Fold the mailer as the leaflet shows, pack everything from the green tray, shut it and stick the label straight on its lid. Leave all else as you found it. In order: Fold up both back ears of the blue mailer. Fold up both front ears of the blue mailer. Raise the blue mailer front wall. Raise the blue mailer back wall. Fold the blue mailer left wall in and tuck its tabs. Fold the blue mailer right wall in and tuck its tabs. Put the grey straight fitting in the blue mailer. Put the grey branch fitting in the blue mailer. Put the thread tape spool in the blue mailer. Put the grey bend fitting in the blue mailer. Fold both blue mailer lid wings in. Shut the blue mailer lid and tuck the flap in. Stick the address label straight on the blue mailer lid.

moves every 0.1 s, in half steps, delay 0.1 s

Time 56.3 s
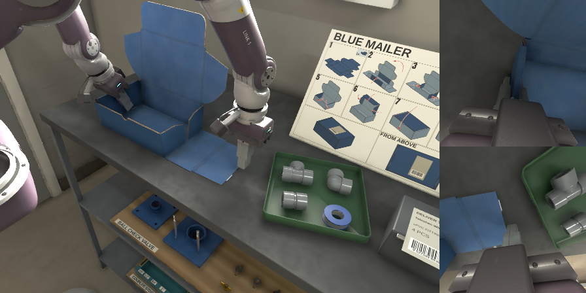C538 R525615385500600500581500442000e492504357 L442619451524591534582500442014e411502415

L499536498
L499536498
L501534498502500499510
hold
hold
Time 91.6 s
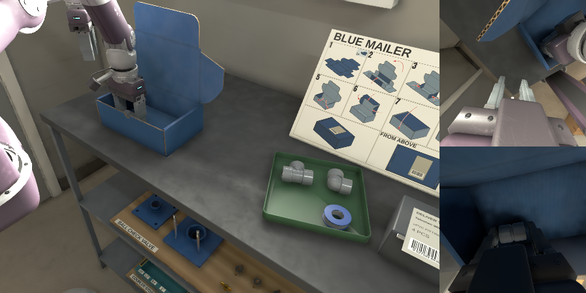C538 R448620435500600500583500444066e444512388 L420584459499600501511501401034e392479416

R503498495
hold
hold
hold
R501450498
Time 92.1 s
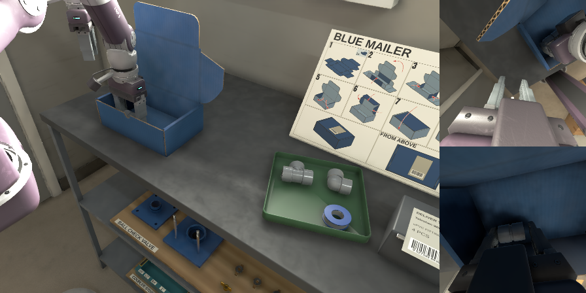C538 R448620434500600500583500444066e444511387 L420584459499600501511501401034e392479416

R503404495
R509388489
R522396481500504500500
R548428464500516500500
R574460446500526500500
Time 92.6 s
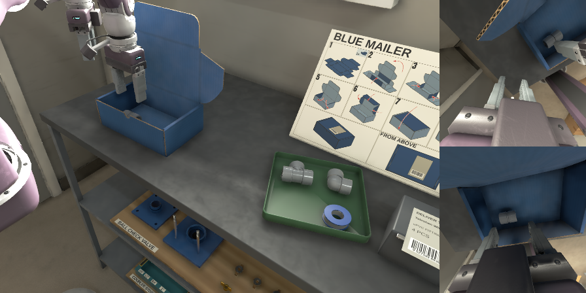C538 R452597432500600501581501442066e445495381 L419584459499600501511501401034e392479416

R586484437500530500500
R592494435500532500500
R591498433499532498500
R591498433499530498506
R592500437499530498500
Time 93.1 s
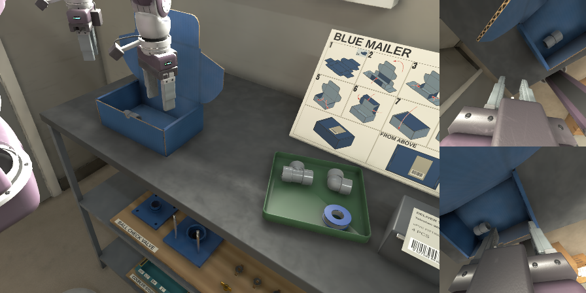C538 R476594416500600501562501422066e458486371 L420584459499600501511501401034e392479416

R595502440499530498500
R598506444499530498500
R601510447499532498500
R601512453499532498500
R602512457501532498500
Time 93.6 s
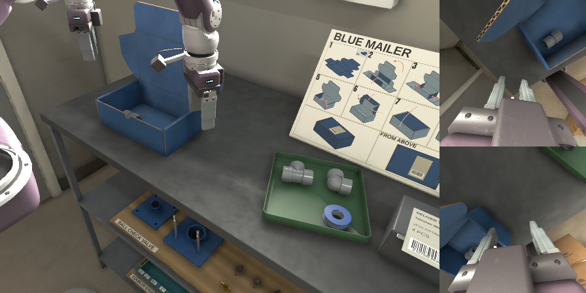C538 R502596401501600501538501407072e473486363 L420584459499600501511501401034e392479416

R602514457501530498500
R603516459499530498500
R605516458499530498500
R605514458501530498500
R603514459501532498500
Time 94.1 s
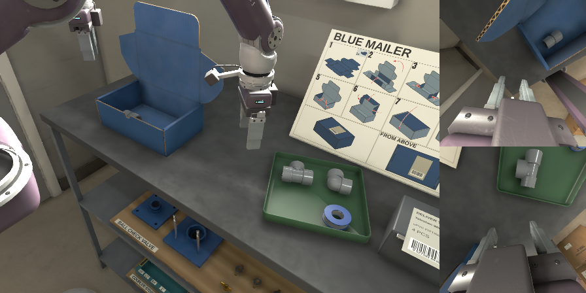C538 R530600391501600501510501401072e489495357 L420584459499600501511501401034e392479416

R601514459501532498500
R588512465501526498500
R572510469499520498500
R548506480499514496500
R524502489501508496500
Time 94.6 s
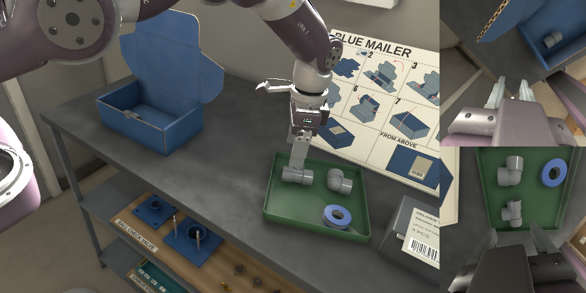C538 R554604382502600502487502401072e501508350 L420584458499600501511501401034e392479416

R509498495501504498500
hold
hold
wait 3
R496498501
hold
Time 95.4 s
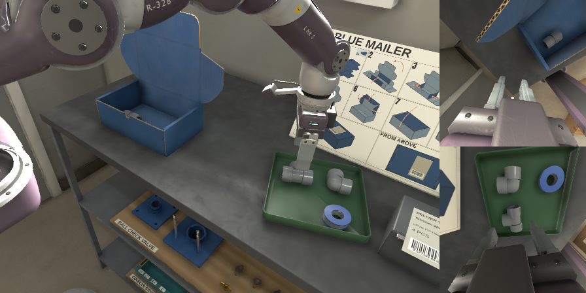C538 R556604381503600502484502401072e503510350 L420584458499600501511501401034e392479416

hold
hold
R500524500501506498500
R503548503503510495500
R503558503503506495500
R502554501
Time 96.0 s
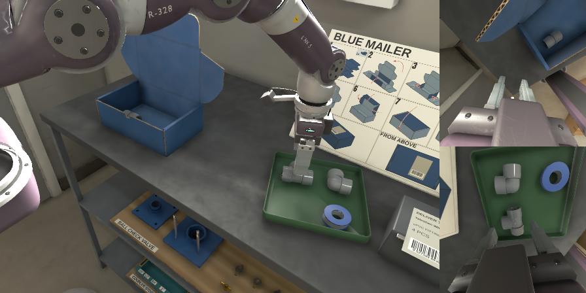C538 R556610382505600503480504402072e504514350 L420584458499600501511501401034e392479416

R500542500
R500530500
R500514500
hold
R498496499
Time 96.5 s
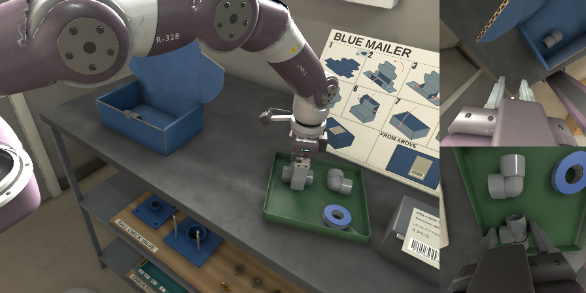C538 R557620382506600503480504402072e505523351 L420584458499600501511501401034e392479416

R498496499500500500495
R498498499
R498498499502500499495
hold
R498496499500500500495
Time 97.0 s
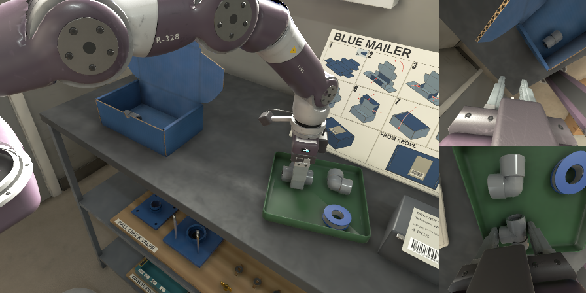C538 R557620382506600504480505402063e505522351 L420584458499600501511501401034e392479416

hold
R498498501499500498495
hold
R498498499500500500495
hold
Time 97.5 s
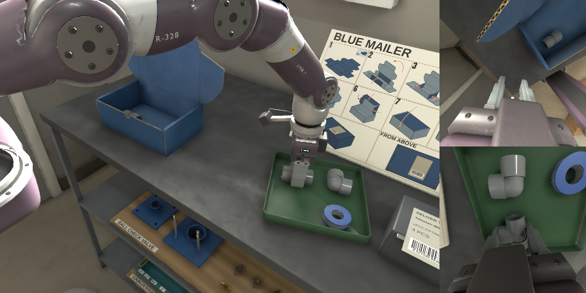C538 R557620382506600504480505402053e505522351 L420584458499600501511501401034e392479416

hold
hold
R494454500500500500495
R490414503500498500500
R477414508500488500500
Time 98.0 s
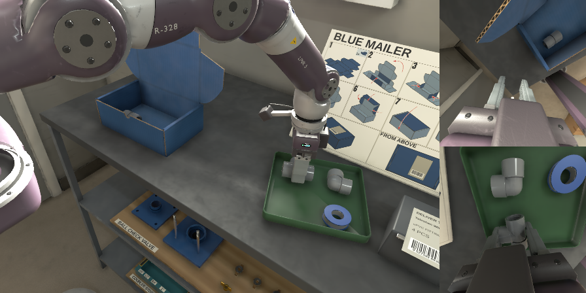C538 R557614382506600504480505402052e504519351 L420584459499600501511501401034e392479416

R461442515499478502500
R448464523497470503500
R443480528496466501500
R442486529498464501500
R439486527499464502500
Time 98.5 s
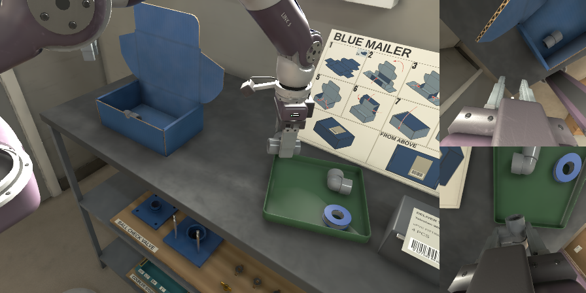C538 R545603388505600503505503400052e498504353 L420584459499600501511501401034e392479416

R437486528499464502500
R439486527499464502500
R439486527499464502500
R439488527499464502500
R440488529498464501500
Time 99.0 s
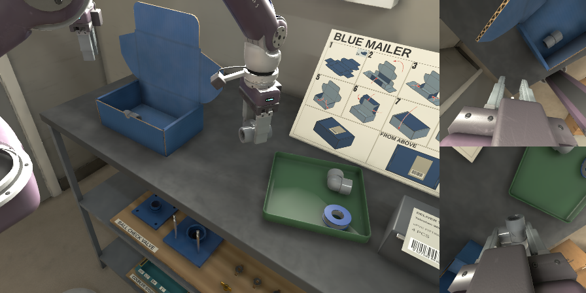C538 R529600396503600503538502408052e489497358 L420584458499600501511501401034e392479416

R440486529498466501500
R439488527497466503500
R439488527497464503500
R441488527499464502500
R442488531499464502500
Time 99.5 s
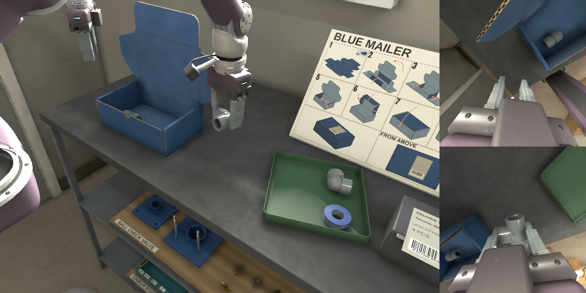C538 R513597404501600501567500425052e480493363 L420584459499600501511501401034e392479416

R441490533499466502500
R440492538498470501500
R430492547500482500500
R422494557
R420500564
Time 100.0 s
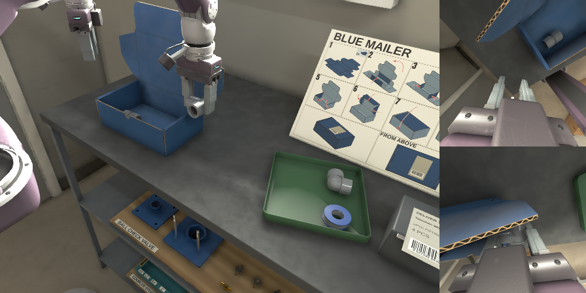C538 R495595415501600500583499444052e471491369 L420584459499600501511501401034e392479416

R424510563
R436536553
R451564541
R473584522
R491588507
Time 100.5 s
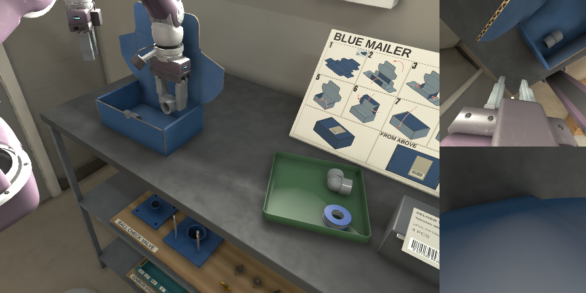C538 R478605430500600499583499444052e461500379 L420584459499600501511501401034e392479416

R500574500
R501552498
R501526496
R501506498500500500517
R499500496500500500500
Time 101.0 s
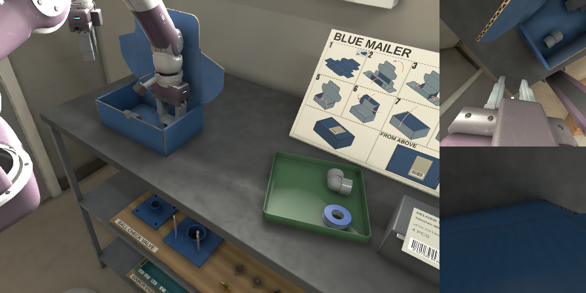C538 R477620430500600500583500444052e462513383 L420584459499600501511501401034e392479416

hold
hold
R501498498
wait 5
R501498496
hold
hold
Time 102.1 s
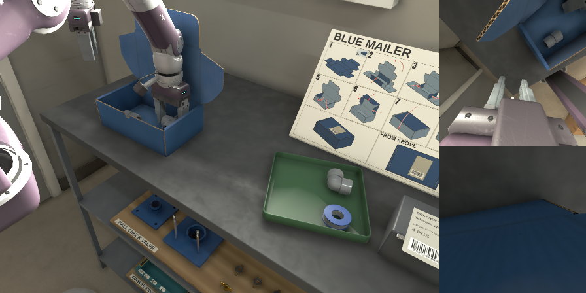C538 R477620430500600500583500444069e462513383 L420584459499600501511501401034e392479416

hold
R496452495
R493406491
R493386483
R500394469
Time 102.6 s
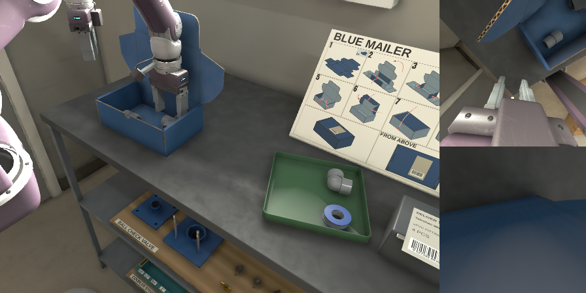C538 R477608429500600500583500444069e461505381 L420584459499600501511501401034e392479416

R533426454500502500500
R568460439
R585486433499502498500
R589498432499502498500
R590504429499502498500
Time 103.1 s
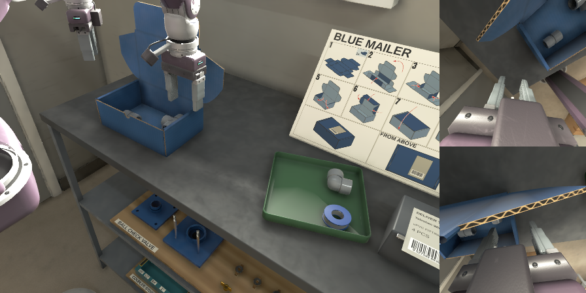C538 R491594415501600501582500443069e466490370 L420584459499600501511501401034e392479416

R588506428499504498503
R585506426
R585508426499502496500
R585510426499502496500
R588510428
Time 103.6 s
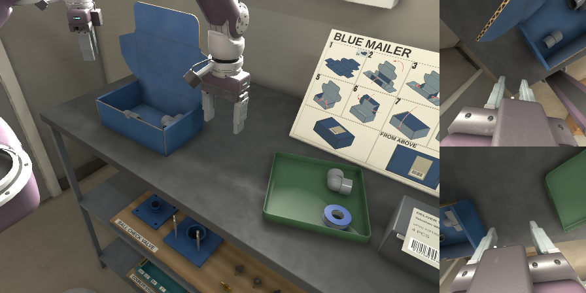C538 R515597396502600501581499441072e479490360 L420584459499600501511501401034e392479416

R588508428501502498500
R587510426501504496500
R585510426
R585510426499502496500
R585508426
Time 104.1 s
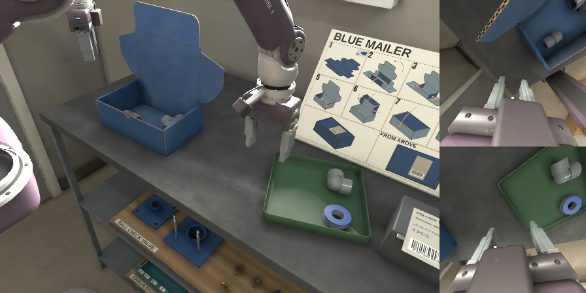C538 R538600377504600502579498439072e493494349 L420584458499600501511501401034e392479416

R587510426501502496500
R588510428
R586510428499502496500
R579508432499504496500
R569506441
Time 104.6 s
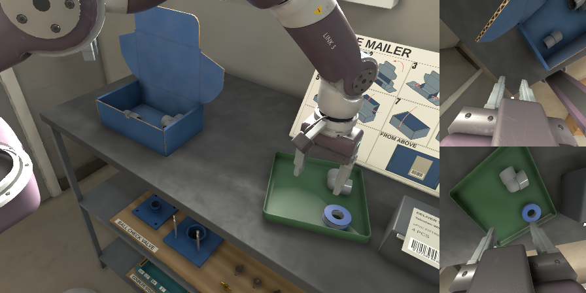C538 R562603358505600502578497438072e505504338 L420584458499600501511501401034e392479416

R547504460
R525502477
R507498490
R501496498
R500496500
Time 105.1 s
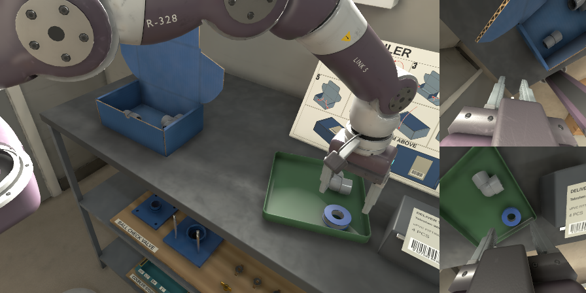C538 R571604350506600502578496437072e510511332 L420584458499600501511501401034e392479416

hold
hold
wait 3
R496496501
R494496502
hold
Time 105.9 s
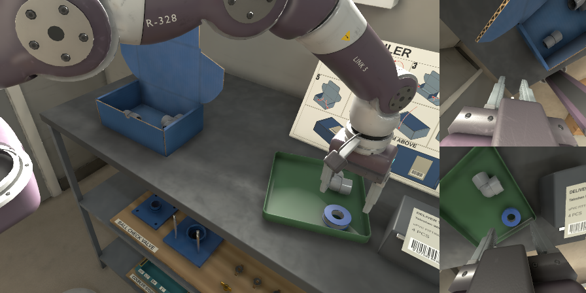C538 R571604351506600501578496437072e510511332 L420584458499600501511501401034e392479416

hold
hold
R496514501502514499497
R495532504502526499500
R497550503502518499500
R501560502502508499500
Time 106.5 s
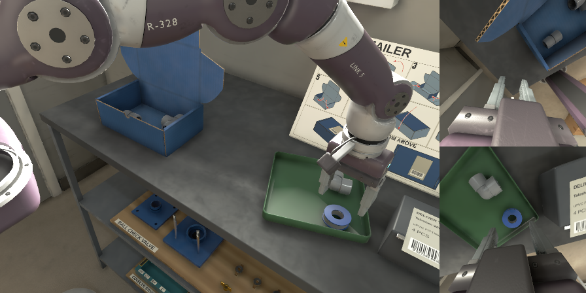C538 R571608351506600502571497430069e510513333 L420584458499600501511501401034e392479416

R500556500
R500542500
R498520501
hold
hold
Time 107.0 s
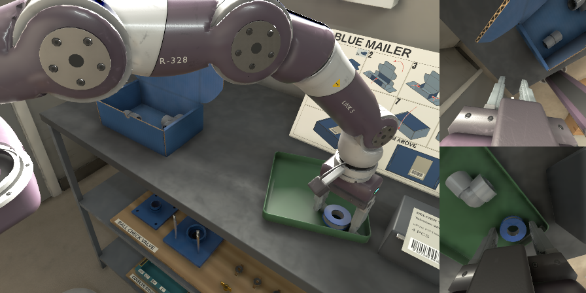C538 R571621352506600502569497427069e512524333 L420584458499600501511501401034e392479416

R498496499
R498498499500500500495
hold
R498496501500500500495
hold
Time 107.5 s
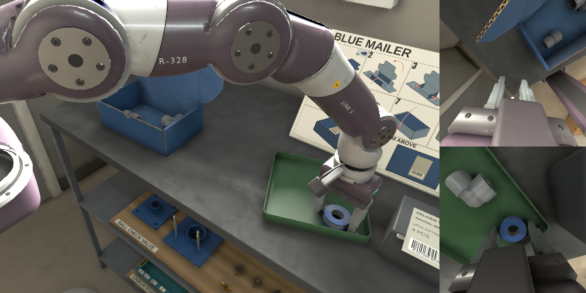C538 R571621352506600502569497427064e512524333 L420584458499600501511501401034e392479416

R498496499500500500495
hold
R498498499499500498495
hold
R496498501500500500500
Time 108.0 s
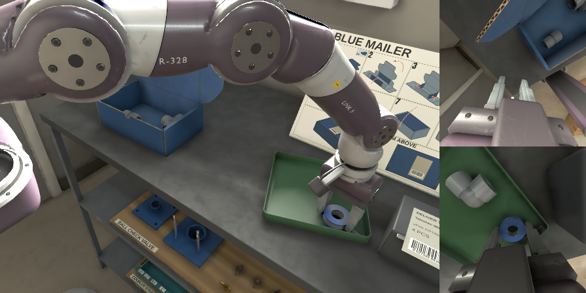C538 R571620352507600502569497427053e512524333 L420584458499600501511501401034e392479416

hold
hold
R498498499
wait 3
R494452502
R487410506
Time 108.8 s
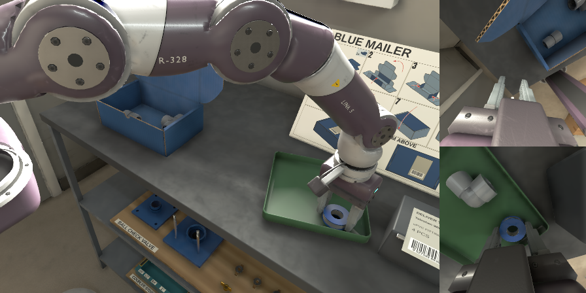C538 R571620352507600502569497427053e512524334 L420584458499600501511501401034e392479416

R459412524499496502500
R429440543499494502500
R411464554499494502500
R406478557499492504500e461440538 Le501504502
R405484560499492504500
